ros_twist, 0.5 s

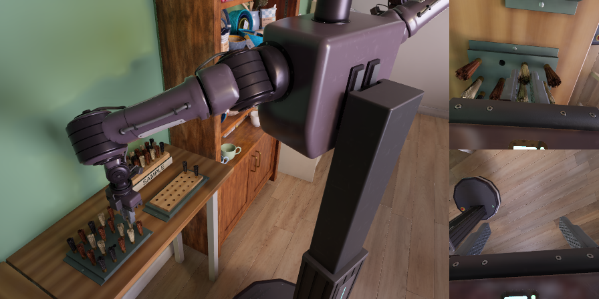R 192 -589 491, 0 0 -100, 0 -100 0, 110. L 403 415 72, 0 0 -100, -92 -39 0, 18. Base. Camera -357 597 839, 65 -51 -56, -61 -79 1

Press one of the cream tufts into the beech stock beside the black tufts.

right_twist: {linear: {x: 0.000, y: 0.001, z: 0.000}, angular: {x: 0.00, y: 0.00, z: 0.00}}
right_gripper: {position: 0.110}
left_twist: {linear: {x: 0.007, y: -0.023, z: 0.078}, angular: {x: 0.00, y: 0.00, z: 0.00}}
left_gripper: {position: 0.000}
cmd_vel: {linear: {x: 0.000, y: 0.000}, angular: {z: 0.000}}
